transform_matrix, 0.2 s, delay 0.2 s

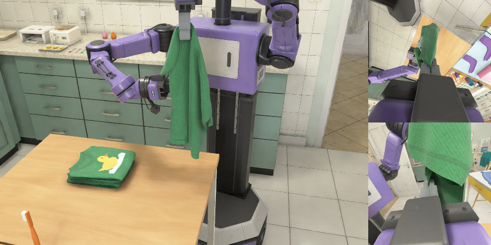R 452 54 1095, -31 94 12, 95 31 0, 3. L 490 55 1257, 0 0 -100, 86 50 0, 7. Base. Camera 1318 470 1504, -78 -40 -49, -45 90 -2
right matrix: 0.041 0.951 -0.307 0.452 -0.114 0.309 0.944 0.054 0.993 -0.004 0.121 1.095; gripper: 0.003
left matrix: -0.504 0.864 0.000 0.490 0.864 0.504 0.002 0.055 0.001 0.001 -1.000 1.257; gripper: 0.007
base: 0.000 0.000 0.000

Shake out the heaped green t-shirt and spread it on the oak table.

right matrix: 0.015 0.954 -0.300 0.453 -0.041 0.300 0.953 0.044 0.999 -0.002 0.044 1.102; gripper: 0.000
left matrix: -0.673 0.740 -0.001 0.490 0.740 0.673 0.003 0.058 0.003 0.001 -1.000 1.256; gripper: 0.000
